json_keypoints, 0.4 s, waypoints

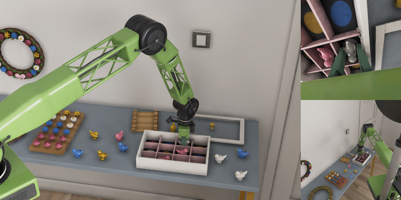R 952 9 20, 0 0 -100, 76 65 0, 31. Base. Camera -139 -1113 1339, 51 65 -56, 78 -63 -2
{"arm": {"points": [952.3, 9.7, 139.9, 933.2, -7.1, 19.9, 971.7, 25.9, 19.8]}, "base": [0.0, 0.0, 0.000]}

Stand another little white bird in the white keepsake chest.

{"arm": {"points": [952.6, 8.8, 157.3, 933.2, -7.1, 37.3, 971.8, 25.9, 37.4]}, "base": [-0.3, 0.5, 0.000]}
